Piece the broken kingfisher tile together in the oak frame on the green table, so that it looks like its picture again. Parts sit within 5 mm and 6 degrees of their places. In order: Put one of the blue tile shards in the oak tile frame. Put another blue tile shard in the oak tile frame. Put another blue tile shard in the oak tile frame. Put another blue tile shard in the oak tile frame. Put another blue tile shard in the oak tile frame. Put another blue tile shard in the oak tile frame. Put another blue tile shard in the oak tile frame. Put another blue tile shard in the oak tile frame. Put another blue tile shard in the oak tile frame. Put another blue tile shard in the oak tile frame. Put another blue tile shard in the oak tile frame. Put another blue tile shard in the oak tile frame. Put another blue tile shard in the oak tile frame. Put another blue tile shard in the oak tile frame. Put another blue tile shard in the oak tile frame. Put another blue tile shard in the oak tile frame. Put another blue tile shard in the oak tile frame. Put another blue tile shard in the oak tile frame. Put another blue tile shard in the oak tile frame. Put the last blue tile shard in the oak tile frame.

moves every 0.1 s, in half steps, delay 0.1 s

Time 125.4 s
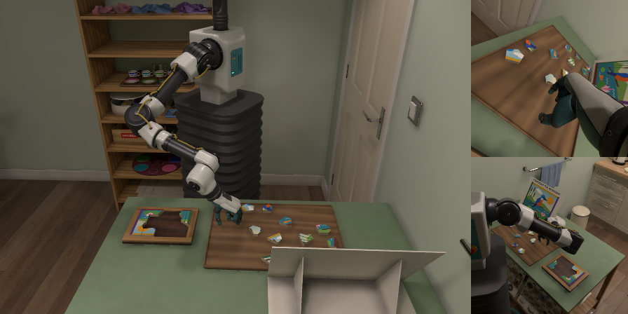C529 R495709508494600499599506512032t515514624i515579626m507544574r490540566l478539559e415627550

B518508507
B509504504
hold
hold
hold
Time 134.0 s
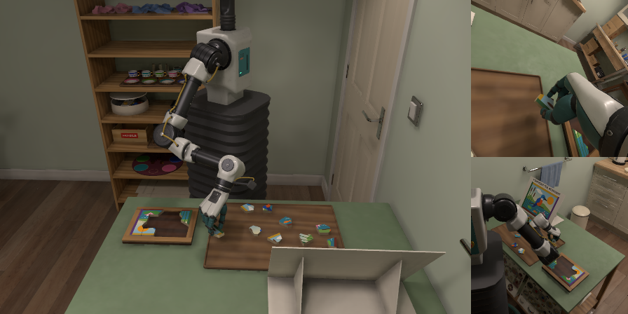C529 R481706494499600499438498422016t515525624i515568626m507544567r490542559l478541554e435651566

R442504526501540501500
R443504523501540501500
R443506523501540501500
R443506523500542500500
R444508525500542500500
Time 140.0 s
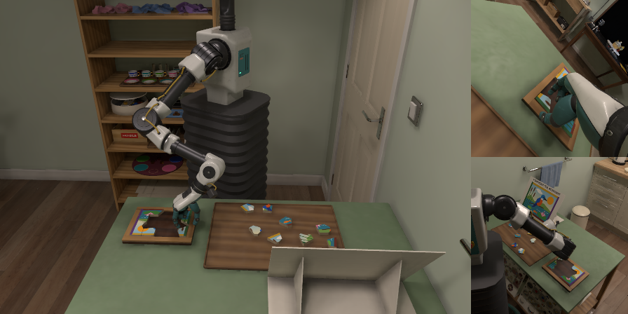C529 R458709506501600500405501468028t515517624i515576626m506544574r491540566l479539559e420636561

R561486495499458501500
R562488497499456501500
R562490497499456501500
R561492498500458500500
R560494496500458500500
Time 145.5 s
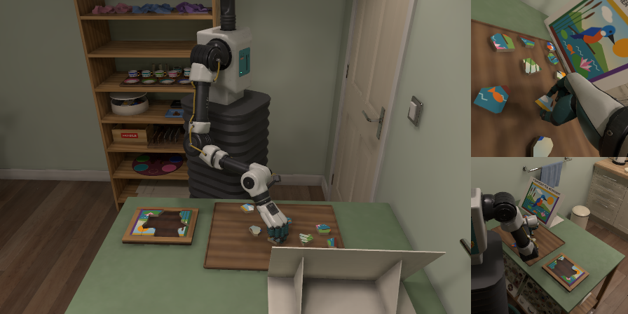C529 R536719499501600499566498425021t515521624i515569625m506544574r490540566l479539559e463664574

Rt500506499
Rm500500497r500500497
Rm500500497r500500497l500500498
Ri501495499m500500497l500501498
Rm500500497r500500497
R501496501r500501498l500501498
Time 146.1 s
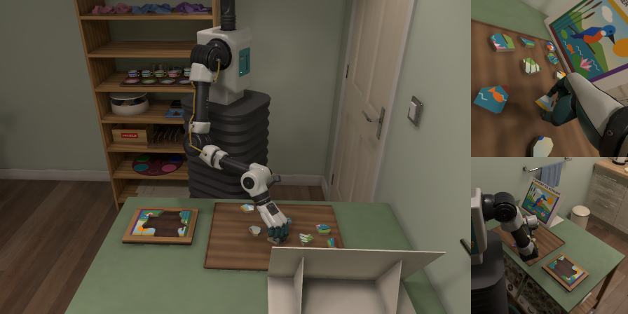C529 R536719499501600499566498425020t515522624i515569625m507544569r490540562l479540555e463664574

R501484501m500500498
R501472501
R500458503
R499454501500498500500
R490460501500492500500
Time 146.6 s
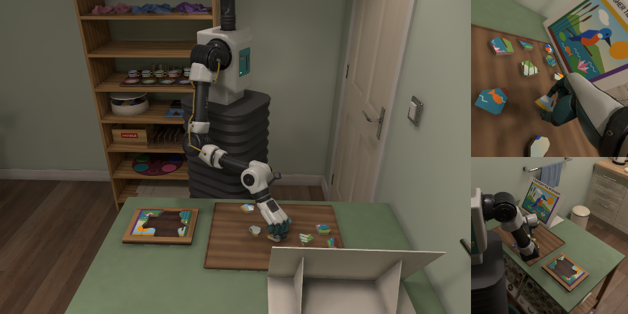C529 R536715499501600499566498425020t515522624i515569625m507544566r490541560l478541553e461663574

R479474503500482500500
R463482504500472500500
R452484504500462500500
R446486504500458500500
R446488504500456500500
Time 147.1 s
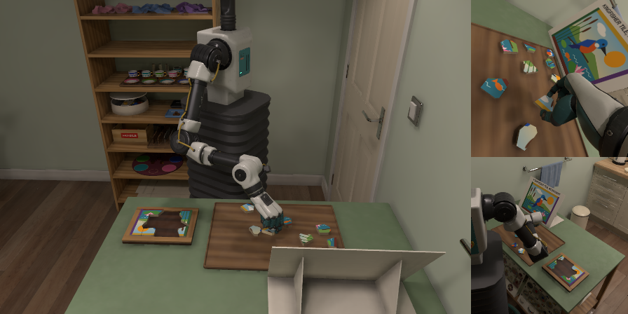C529 R528709499501600498581498441020t515522624i515569625m507544566r490541560l478541553e444655565

R447488505501458499500
R447488505501458499500
R447490505501458501500
R449492504501458501500
R446492504500456500500
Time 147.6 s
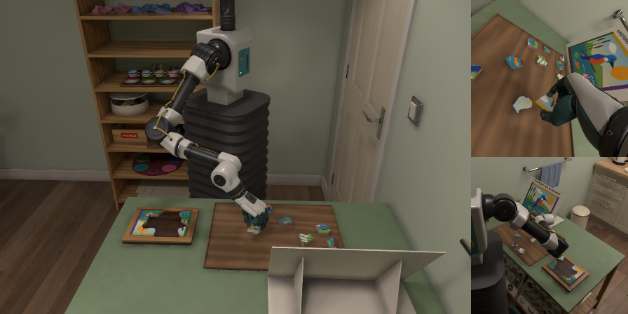C529 R514707501501600499596498474020t515522624i515569625m507544566r490541560l478541553e428636552

R446494504501456499500
R446494504500458500500t501506499i500495500r499501499
R448494502501458501500
R446494504501458501500
R447494505503456500500
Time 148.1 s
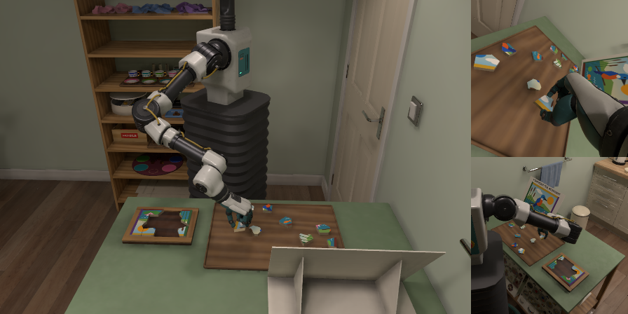C529 R502706501502600499600499506019t515522624i515569626m507544566r490542559l478541553e424619543

R447494505501456499500
R449496507500458500500
R447496505500458500500
R446498507501456501500
R447498505501456501500
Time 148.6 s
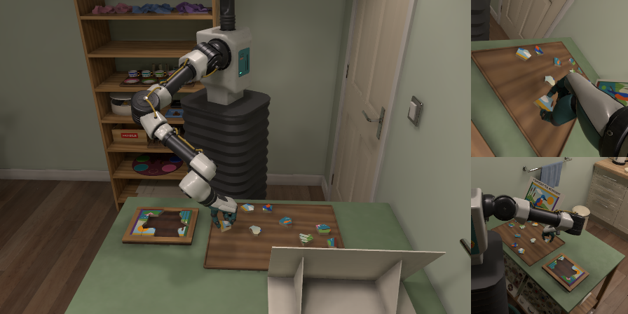C529 R489706502502600500591498542019t515522624i515569626m507544566r490542559l478541553e425611538

R447498505501456501500
R447500505501458501500
R446500507500458500500
R446500507500458500500
R447500505500456500500
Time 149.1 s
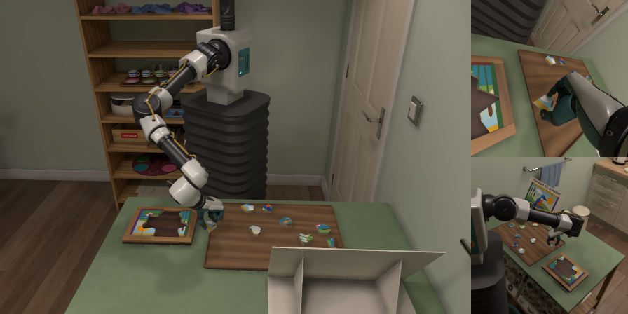C529 R475706503502600501569498572019t515522624i515569626m507544566r490542559l478541553e426614539

R447502505500458503500
R447502505500458503500
R447502505500458503500
R447502505500456500500
R447504508500458500500
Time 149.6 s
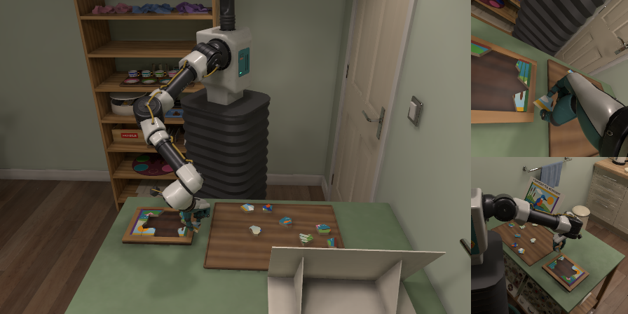C529 R460708504501600502535498593019t515522624i515569626m507544566r490542559l478541553e427618540

R446504507500458500500
R447506505500458503500
R449508504500458503500
R453508505499462501500
R460508507500466500500
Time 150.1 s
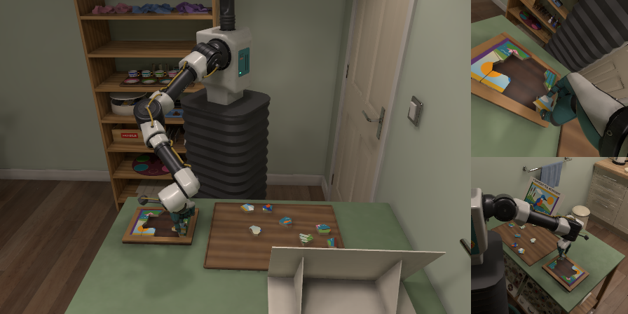C529 R447711505500600502500498600019t515522624i515569626m507544566r490542559l478541553e426620542

R472506505500474500500
R481506504501484501500
R491502503499492501500
Rt499505499
hold
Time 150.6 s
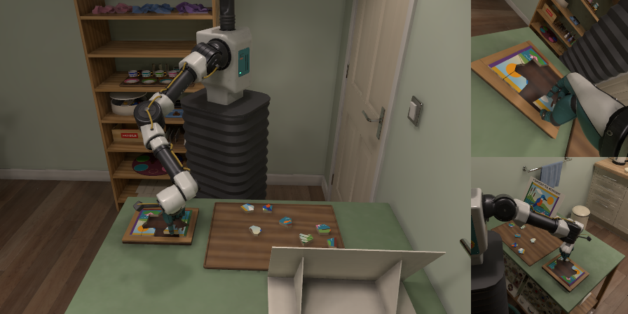C529 R441713506500600502484498599019t515522624i515569626m507544566r490542559l478541553e426622543

hold
R503498503501500501500
R504504502503500503500
R504510502
R503514503
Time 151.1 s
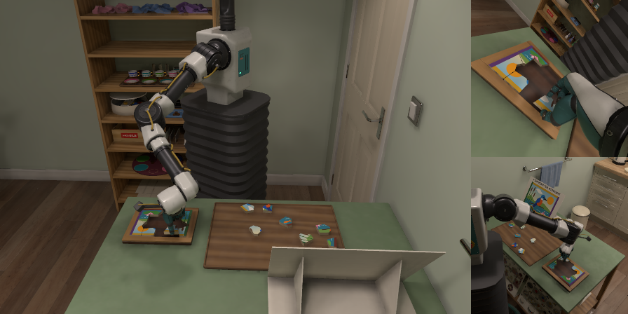C529 R441714506499600503483497599019t514522624i515569626m507544566r490542559l478541553e428625544

R500512503
R501506501
R503500500
R504498502497500500500
R504498502489500500500
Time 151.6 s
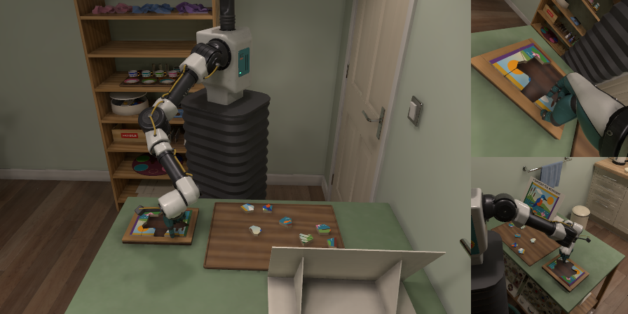C529 R441716505499600503483497599019t514523624i515569626m507544566r490542559l478541553e429628545

R504500504483500497500
R504498504487498498500
hold
R503496503499500499500
R501496501
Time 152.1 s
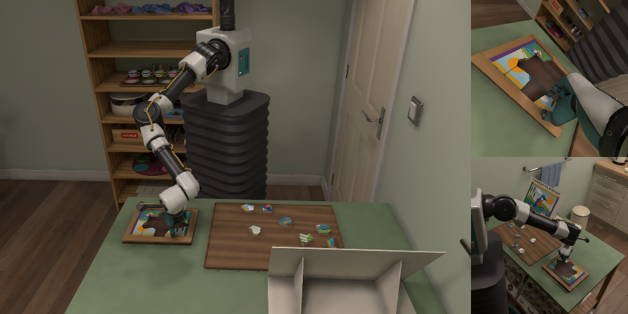C529 R442717505500600495483505598019t514523624i515569626m507544566r490542559l478541553e425623545

hold
hold
Rt500502500i500497499
Rt500499500i500499500
Rt500498500i500502500
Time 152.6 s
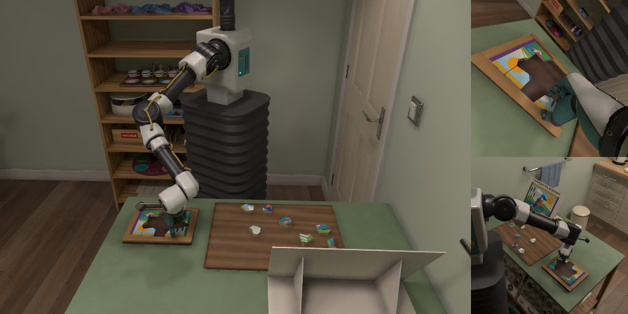C529 R442717505501600494483506598020t514522624i515570626m507544566r490542559l478541553e424622545

Rt500496500i500505500
Rt500496500i500505500
Rt500498500i500506500m500500502r500500502l500500501
Ri500503500m500500505r500500503l500499504
Rt501500500m500500506r500501503
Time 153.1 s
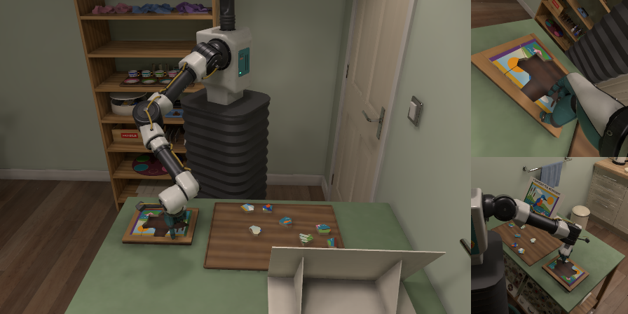C529 R442717505501600494483506598027t514518624i515576626m507544568r490542560l478540555e424622545

Ri501499500m500500505r500500502l501499504
Rm500500503r500500502
Ri500499500
Rm500500501r500500502l500500501
Rl500500501
Rr500499501
R501488501r500499501
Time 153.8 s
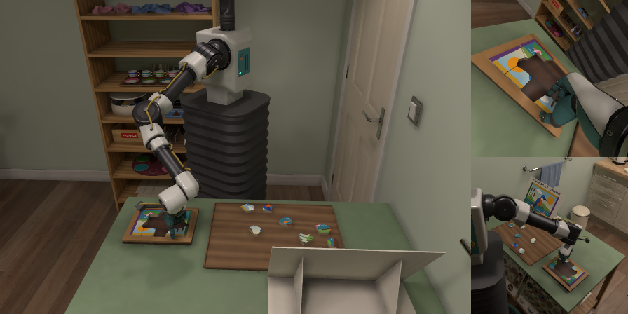C529 R442717505501600494483506598027t515518624i515576626m507544574r490542564l478539559e424622545

R501478501
R501468501r500499501
R504464504t500496501i500504500
R522466509501506501500
R543470514501514501500t500496500
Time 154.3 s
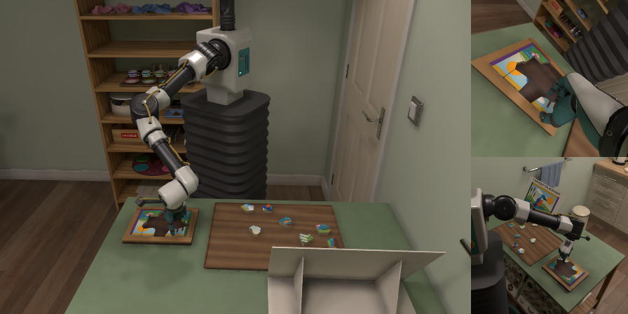C529 R443711506500600494484506599031t515515625i515578626m507544574r490540566l478539559e423613541

R573474522503524500500
R592474529503530500500
R603478538503534500500
R603482543503534500500
R600488552503536500500
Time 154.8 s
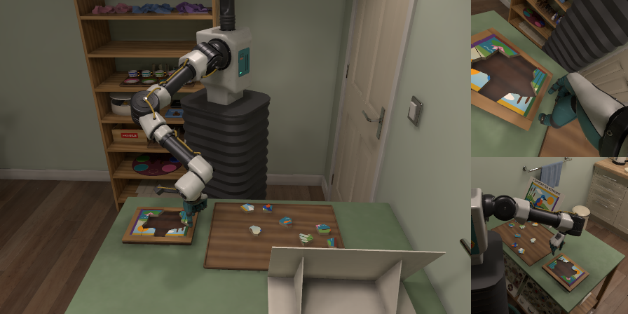C529 R465706513498600497509504600033t515513624i515579626m507544574r490540566l478539559e424613539

R596490556503536497500
R590494561503538497500
R587498567503538497500
R585504568503538497500
R584510570503538497500
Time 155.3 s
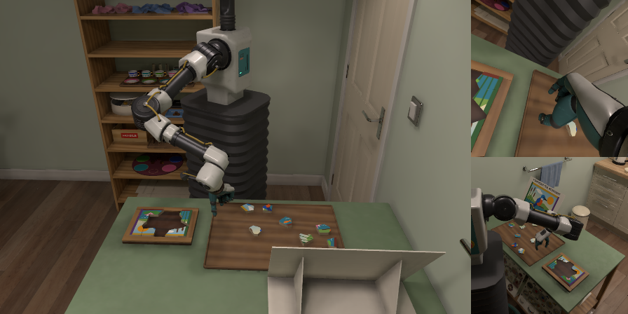C529 R485705526498600499536501593033t515513624i515579626m507544574r490540566l478539559e424617541

R584514567503538497500
R584516567503538497500
R579518558500534497500
R568518549500528497500
R551518534500522497500
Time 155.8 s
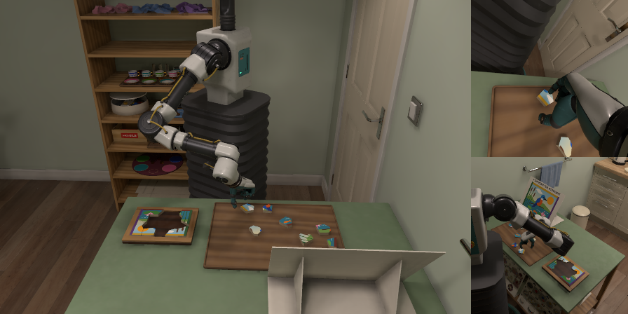C529 R507710542500600501565499576033t515513624i515579626m507544574r490540566l478539559e427639557

R536516524501514499500
R519510512500508500500
hold
hold
hold
hold
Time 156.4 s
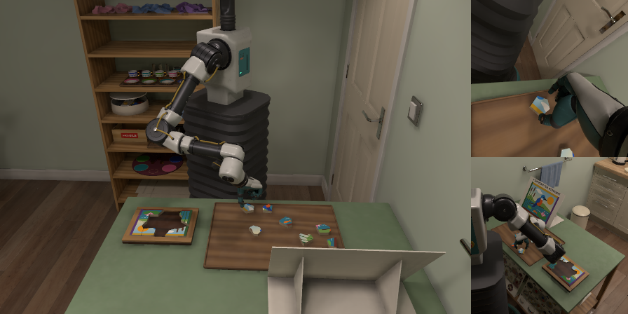C529 R511713545501600502570498571033t515513624i515579626m507544574r490540566l478539559e430646563

R501512501
R501526501
R503530503
R503522503
R501514501
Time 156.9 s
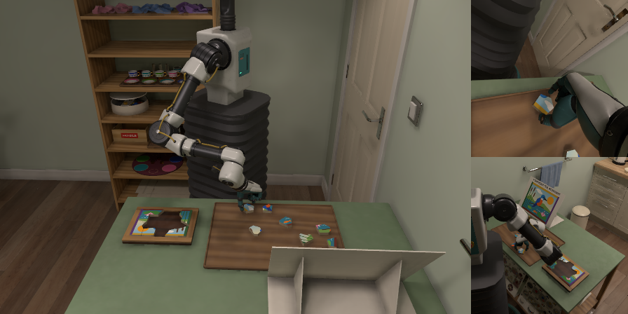C529 R511718545501600502570498572033t515513624i515579626m507544574r490540566l478539559e432650567

R500508500
hold
hold
Rt500506500i500495500
hold
Rt500506500i500494499
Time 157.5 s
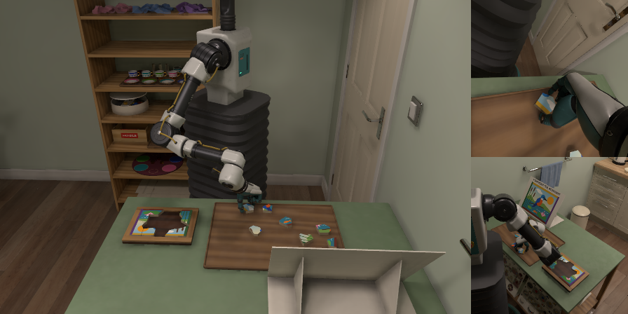C529 R511719545501600502570498572028t515517624i515576626m507544574r490540566l478539559e433650567

Rt500504500i500494500
Rt500504500i500494500
Rt500502500i500497500
Rt500505499i501495499m500500497r500500497l501500498
hold
Rt501508499i501493499m500500497r500500497l501500497
Rm500500497r500500497
Rm500500497l500500498
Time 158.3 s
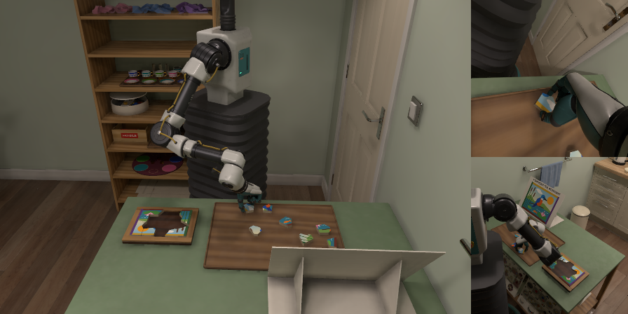C529 R511719545501600502570498572024t515520624i515573626m507544570r490540562l479539557e433650567

Rt500506499m500500497r500501497l500500498
R501492501
R501480501
R501466501m500500499r500501499l500501499
R503456500
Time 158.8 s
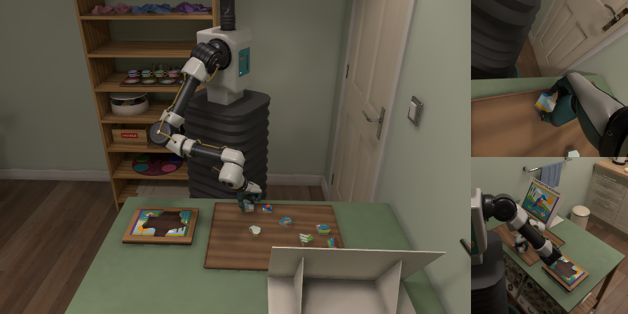C529 R511716545501600501570498572024t515519624i515573626m507544567r490541560l479540554e431648565

R492456494500496500500
R475462482500488500500
R448470464501478499500
R423474446503468500500
R408476436503462500500
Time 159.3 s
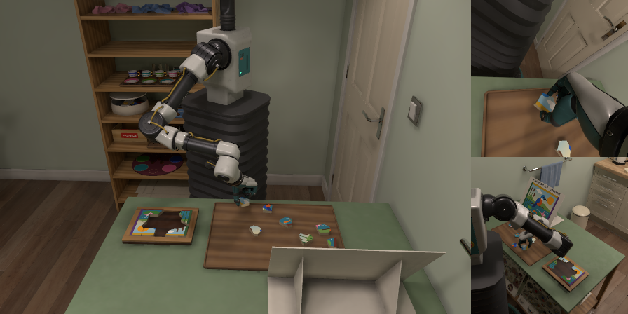C529 R501708539501600502559498580024t515519624i515573626m507544567r490542559l478540554e424631551

R405478433504460499500
R402482433504460499500
R402486436503460500500
R402492441501460501500
R397496443500460503500
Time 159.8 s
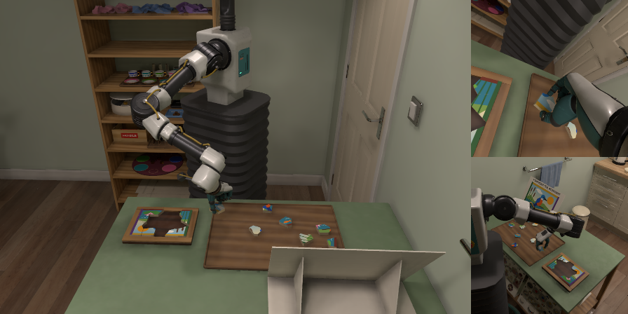C529 R477704523501600505529495596024t515519624i515573626m507544567r490542559l478540554e424613539

R394502448499462501500
R393506455499466501500
R390510461499468501500
R387514466499468501500
R392518472496470501500
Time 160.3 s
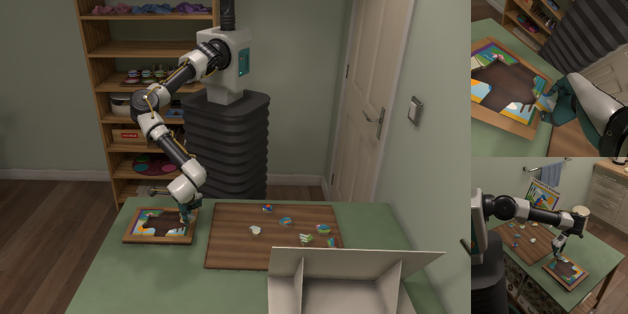C529 R453706512500600504503496600024t515519624i515573626m507544567r490542559l478540554e424610539

R403520478496476501500
R424520486497482503500
R445518491499486501500t501507500
R469512496
R489504500499496501500
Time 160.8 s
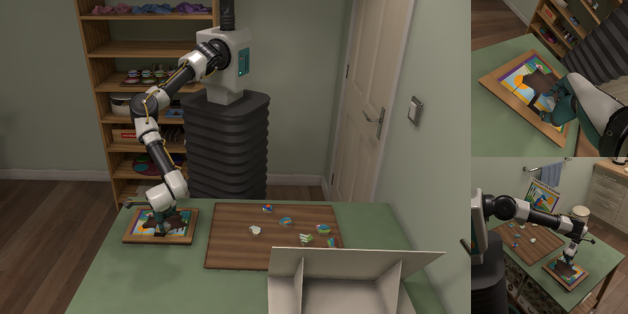C529 R432712507500600502485498599024t515519625i515573626m507544567r490542559l478540554e423616542

hold
hold
hold
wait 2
R501498504497500500500
R501502504494500500500
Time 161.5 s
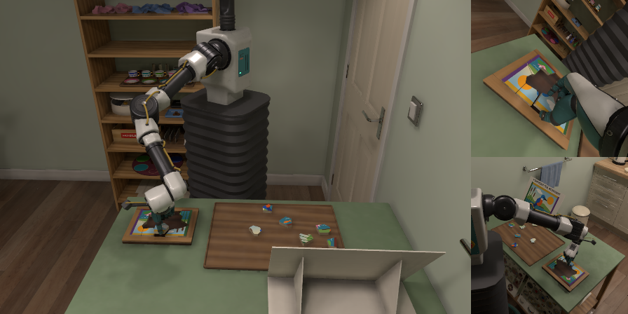C529 R431713507499600502485498599024t515520625i515573626m507544567r490542559l478540554e422616542

R501508501
R501514501
R503512503
R503506503
R501498501499498501500
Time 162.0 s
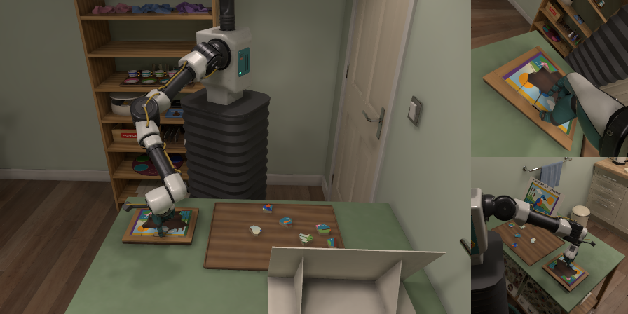C529 R431716507500600500485500599024t515520625i515573626m507544567r490542559l478540554e423619544

R500496500
R497496500494500500500
R499498501490500498500
hold
R501496501
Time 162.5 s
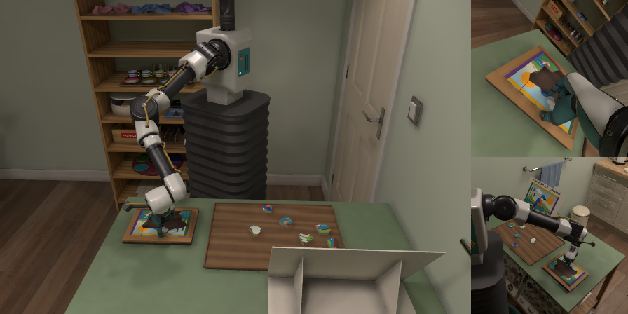C529 R431717507500600495484505599024t515520625i515573626m507544567r490542559l478540554e421616544

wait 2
Rt500505499i500495499
Rt500502500i500498500
Rt500499500i500501500
Rt500497500i500503500
R503496503t500495500i500505500
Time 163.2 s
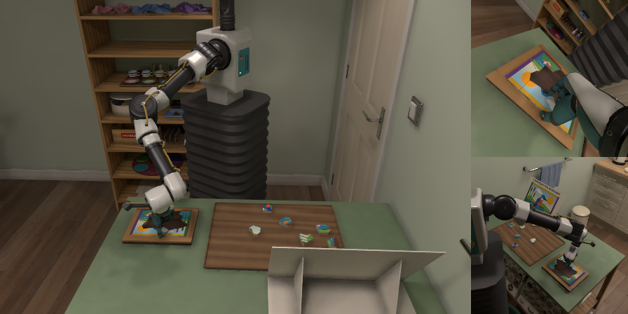C529 R431717506500600495484505599025t515519625i515574626m507544567r490542559l478540554e421616544

Rt500494500i500506500m500500503r500499503l500500502
Rt500496500i500504500m500500505r500499505l500500503
Rt500499499m500500506
Ri500500499r500499503
Ri500499500m500500503r500500502l500500502
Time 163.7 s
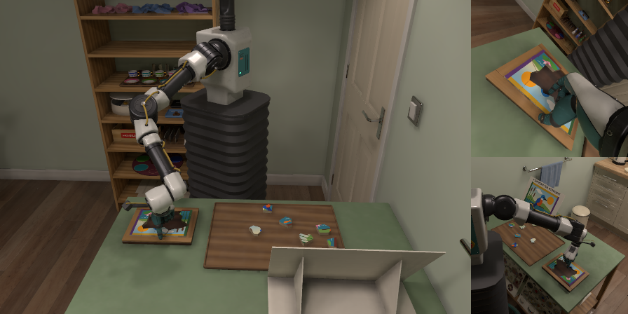C529 R431717506500600495484505599033t515514625i515580626m507543572r490541564l478540557e421617544

Rr500500502
hold
Rl501499501
hold
R501490501
R501482501l500499501
R501472501
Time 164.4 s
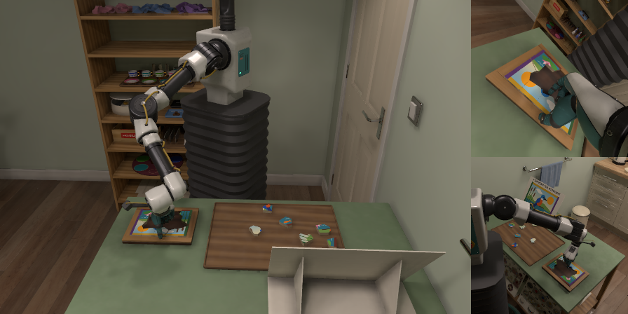C529 R431716506500600495484505599032t515514624i515579626m507543574r490540566l479539559e421616543

R500466503
R514466501500504500500t500499500i500502499
R535470497500512500500
R564474492500522500500
R591476489503532500500i500501500
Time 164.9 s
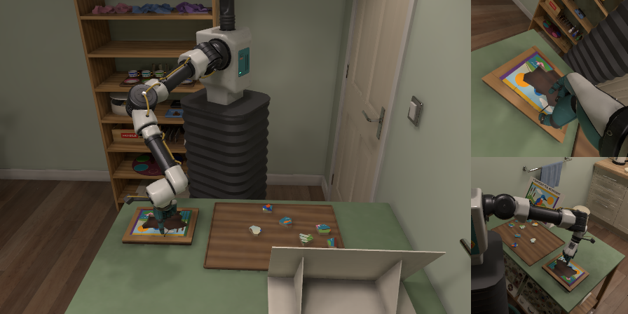C529 R437710505499600495491505599034t515514624i515581625m507543574r490540566l478539560e423606538

R611480487503538500500
R617484487503540500500
R617486487501540499500
R616488490501540499500
R616490493501540499500
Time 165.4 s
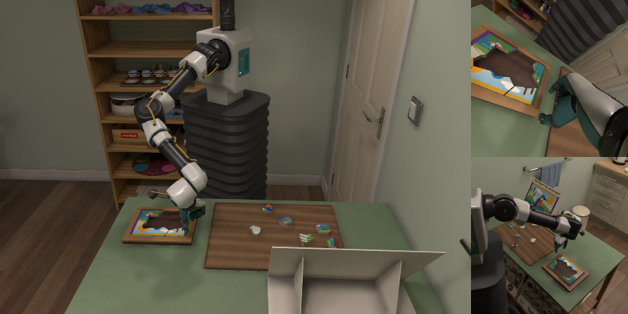C529 R464706501498600497524503597034t515513624i515581625m507543574r490540566l478539560e430621540

R616492496501540499500
R616494496501540499500
R615494497501540499500
R616496499501540499500
R616498501500540497500
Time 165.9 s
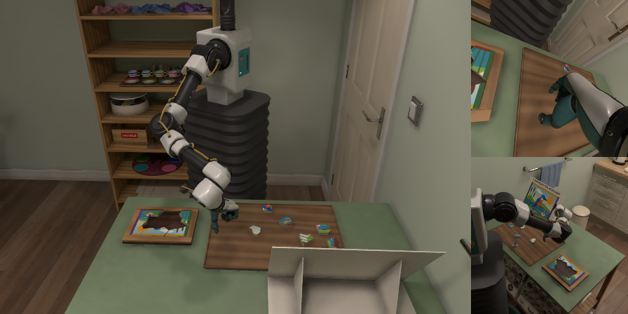C529 R490705500498600500553501585034t515513624i515581625m507543574r490540566l478539560e440632541

R616500504500540497500
R616500504499540499500
R617502506499538499500
R616504504499538499500
R616506504500538497500
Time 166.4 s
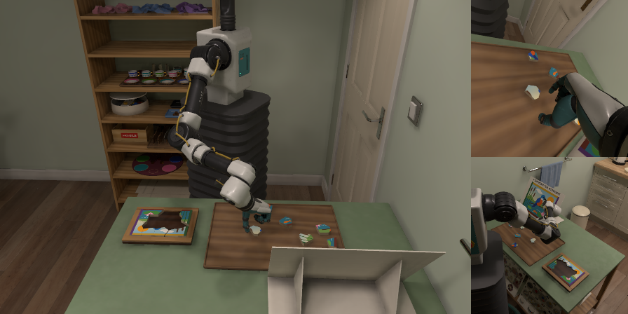C529 R522707500499600501580500560034t515513624i515581625m507543574r490540566l478539560e459645545

R615508503500538497500
R616510504499538499500
R615512503499538499500
R607512504499534499500
R595512502499530499500
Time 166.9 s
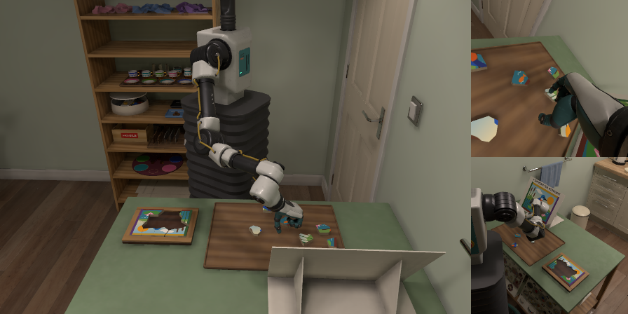C529 R550710500501600502595498532034t515513624i515581625m507543574r490540566l478539560e481651551

R576512503497524500500
R552512503497518500500
R530510502497512500500
hold
R501498501
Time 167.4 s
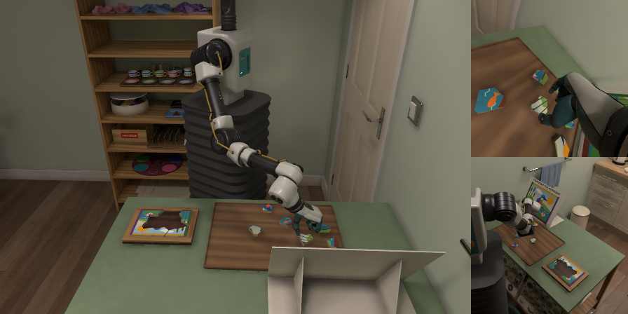C529 R563713499501600501598499518034t515513624i515581625m507543574r490540566l478539560e492651554

hold
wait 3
R498496504
hold
R497496503
hold
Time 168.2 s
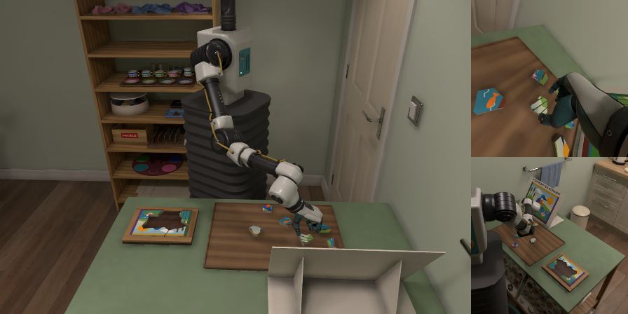C529 R563713500501600500598499518034t515513624i515581625m507543574r490540566l478539560e491651555

hold
hold
R498510504
R498524504
R498528504
R501518501
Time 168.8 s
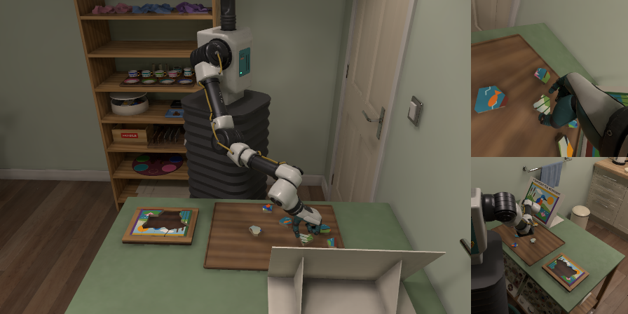C529 R562716500501600500598499518034t515513624i515581625m507543574r490540566l478539560e492651555

R500510503
R500506503
hold
hold
hold
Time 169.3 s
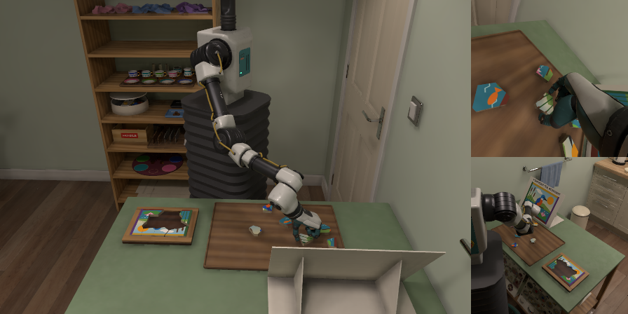C529 R562719499501600500598499518034t515513624i515581625m507543574r490540566l478539560e494650555

Rt500505500i500495500
hold
Ri500495500
Rt500504500i500496500
Ri500496500
R500496503t500503500i500496500
Rt500502500i501498500
